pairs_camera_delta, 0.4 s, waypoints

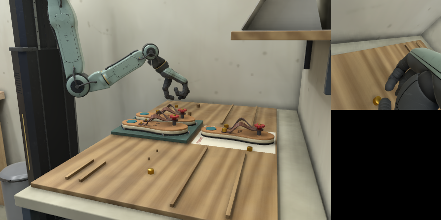R 51 -45 1373, 0 97 25, 98 -4 17, 6, tips 22 38 128, 24 75 130, 8 52 89, -13 48 80. Base. Camera 343, 0 -97 -25

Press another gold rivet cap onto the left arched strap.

position x=+0 y=-1 z=+0 grip=-1 thumb thumb_x=+0 thumb_y=+1 thumb_z=+0 index index_x=+0 index_y=+0 index_z=+0 middle middle_x=+0 middle_y=+0 middle_z=-1 ring ring_x=+0 ring_y=+0 ring_z=+0 | base forward=+0 left=+0 turn_left=+0.0
